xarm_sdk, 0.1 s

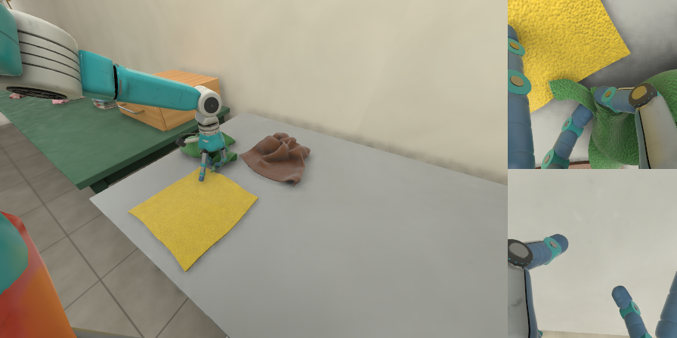R 402 -238 259, 0 0 -100, 62 78 0, 60, tips 0 -37 124, 96 0 109, 0 36 123, -92 0 112. L 470 431 19, -1 1 -100, -21 98 1, 6, tips 0 12 121, 81 0 120, 0 -7 119, -76 0 121. Base. Head 34 40. Camera 146 48 406, 63 43 -65, 57 -82 0
right.set_servo_cartesian([402.3, -237.6, 259.2, -179.8, 0.1, 141.4])
right.set_gripper_position(402)
right.move_thumb(0.0, -36.6, 123.7)
right.move_index(96.1, 0.0, 108.6)
right.move_middle(0.0, 36.4, 123.3)
right.move_ring(-92.0, 0.0, 112.2)
left.set_servo_cartesian([469.7, 431.3, 19.3, 179.4, -0.4, -167.7])
left.set_gripper_position(39)
left.move_thumb(0.0, 11.8, 120.9)
left.move_index(80.8, 0.0, 120.1)
left.move_middle(0.0, -7.5, 118.8)
left.move_ring(-76.2, 0.0, 121.4)
base.move(0.0, 0.0, 0.0)
head.move(34.5, 40.2)

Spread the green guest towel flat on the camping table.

right.set_servo_cartesian([402.2, -237.5, 259.3, -179.8, 0.1, 141.4])
right.set_gripper_position(400)
right.move_index(96.2, 0.0, 108.4)
right.move_middle(0.0, 36.3, 123.4)
right.move_ring(-96.0, 0.0, 108.2)
left.set_servo_cartesian([471.6, 433.3, 33.9, 179.4, -0.4, -167.7])
left.set_gripper_position(0)
left.move_thumb(0.0, -8.0, 107.1)
left.move_index(84.4, 0.0, 116.9)
left.move_middle(0.0, 16.4, 99.7)
left.move_ring(-76.3, 0.0, 121.1)
head.move(34.5, 40.3)
